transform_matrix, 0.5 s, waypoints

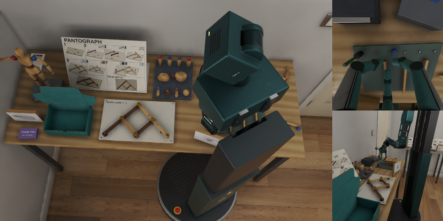R 214 -283 873, 7 -2 -100, -90 -44 -5, 24, tips 0 -21 152, 17 10 152, -18 10 152. Base. Camera -245 355 2328, 36 -19 -92, -48 -88 0
matrix: 0.436 -0.897 0.067 0.214 -0.899 -0.438 -0.021 -0.283 0.048 -0.051 -0.998 0.873; gripper: 0.024; thumb: 0.000 -0.021 0.152; index: 0.017 0.010 0.152; middle: -0.018 0.010 0.152
base: 0.000 0.000 0.000

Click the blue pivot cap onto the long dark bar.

matrix: 0.419 -0.908 0.009 0.221 -0.908 -0.419 -0.004 -0.312 0.008 -0.007 -1.000 0.849; thumb: 0.000 -0.021 0.153; index: 0.018 0.010 0.152; middle: -0.018 0.011 0.152
